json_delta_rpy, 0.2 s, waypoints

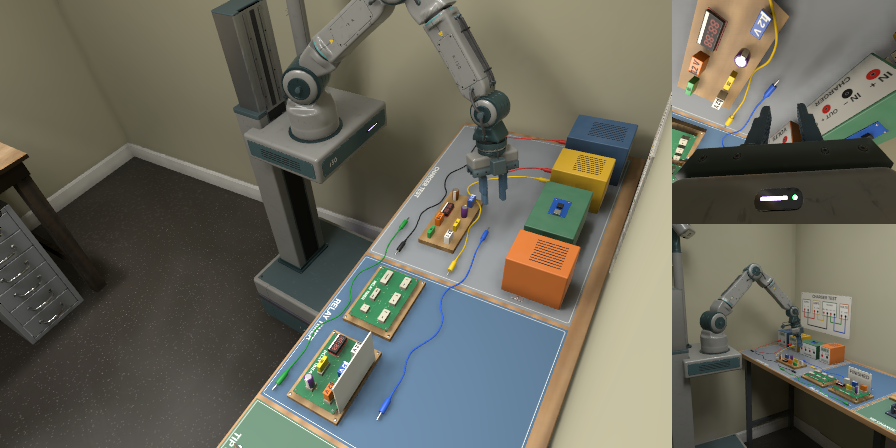R 627 0 107, 20 -17 -97, 67 74 1, 34. Camera 977 -909 948, -52 52 -68, 78 61 -13

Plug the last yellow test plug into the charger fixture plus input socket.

{"arm": {"position": {"x": -7.2, "y": -61.1, "z": -3.5}, "rotation": {"roll": 0.0, "pitch": 0.1, "yaw": -16.0}}}
